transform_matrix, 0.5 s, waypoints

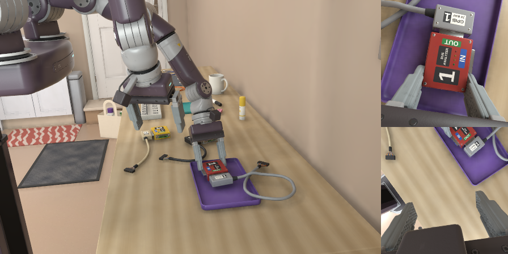R 379 -233 221, 15 31 -94, 91 -42 1, 94. L 526 -69 24, 8 -46 -88, -100 -8 -4, 59. Camera 366 -1003 491, 10 93 -34, 99 -12 -4
right matrix: 0.387 0.909 0.154 0.379 0.856 -0.416 0.308 -0.233 0.344 0.012 -0.939 0.221; gripper: 0.094
left matrix: 0.055 -0.996 0.076 0.526 -0.883 -0.084 -0.463 -0.069 0.467 -0.042 -0.883 0.024; gripper: 0.059

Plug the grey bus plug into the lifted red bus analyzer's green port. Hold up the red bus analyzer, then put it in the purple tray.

right matrix: 0.387 0.909 0.153 0.379 0.856 -0.416 0.309 -0.234 0.344 0.012 -0.939 0.221
left matrix: 0.055 -0.996 0.075 0.526 -0.884 -0.084 -0.460 -0.070 0.464 -0.041 -0.885 0.024; gripper: 0.050
